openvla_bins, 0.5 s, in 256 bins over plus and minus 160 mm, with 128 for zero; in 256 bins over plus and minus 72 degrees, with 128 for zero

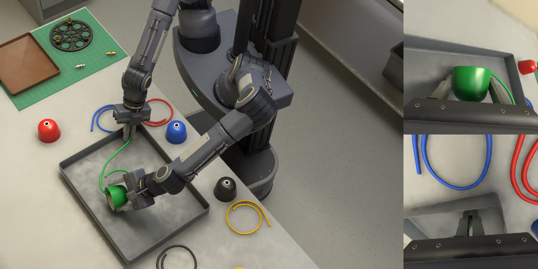R -240 7 1916, -20 80 56, 88 -11 47, 6. L -256 186 1766, -76 27 59, -32 -95 3, 69. Camera 1630, 6 -56 -83

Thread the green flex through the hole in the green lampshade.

128 128 128 128 128 128 51 128 134 135 105 134 119 136
